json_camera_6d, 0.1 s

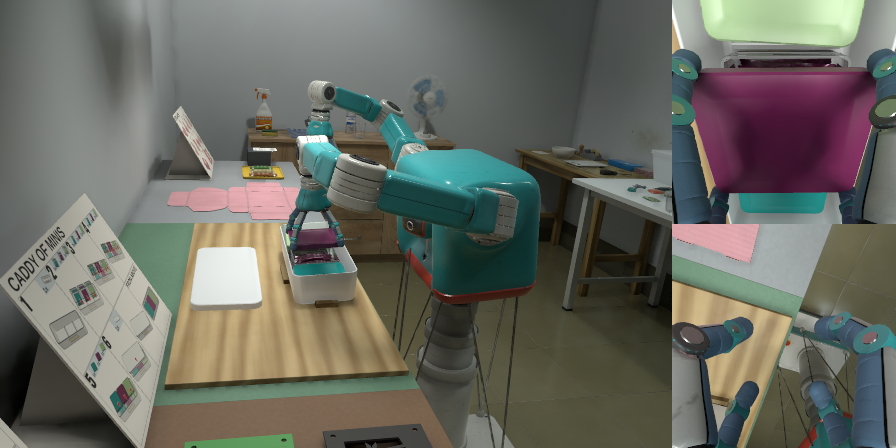R -56 -207 1771, -6 95 29, 96 14 -25, 64, tips 0 -39 123, 38 0 123, 0 38 123, -39 0 123. L -54 32 1334, 0 95 33, 57 -27 78, 126, tips 0 77 120, 77 0 120, 0 -79 120, -79 0 120. Base. Camera 1323, 5 -95 -30
{"right": {"position": [-0.056, -0.207, 1.771], "rotation": [0.277, -0.267, 0.923, 0.959, 0.135, -0.249], "gripper": 0.064, "thumb": [0.000, -0.039, 0.123], "index": [0.038, 0.000, 0.123], "middle": [0.000, 0.038, 0.123], "ring": [-0.039, 0.000, 0.123]}, "left": {"position": [-0.054, 0.032, 1.334], "rotation": [-0.822, -0.186, 0.538, 0.570, -0.268, 0.777], "gripper": 0.126, "thumb": [0.000, 0.077, 0.120], "index": [0.077, 0.000, 0.120], "middle": [0.000, -0.079, 0.120], "ring": [-0.079, 0.000, 0.120]}, "base": [0.000, 0.000, 0.000]}

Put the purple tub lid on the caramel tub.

{"right": {"position": [-0.056, -0.207, 1.771], "rotation": [0.278, -0.266, 0.923, 0.959, 0.136, -0.249], "gripper": 0.064, "thumb": [0.000, -0.039, 0.123], "index": [0.039, 0.000, 0.123], "middle": [0.000, 0.039, 0.123], "ring": [-0.039, 0.000, 0.123]}, "left": {"position": [-0.054, 0.033, 1.336], "rotation": [-0.822, -0.191, 0.537, 0.570, -0.270, 0.776], "gripper": 0.126, "thumb": [0.000, 0.069, 0.124], "index": [0.064, 0.002, 0.125], "middle": [-0.001, -0.067, 0.124], "ring": [-0.062, 0.002, 0.126]}, "base": [0.000, 0.000, 0.000]}
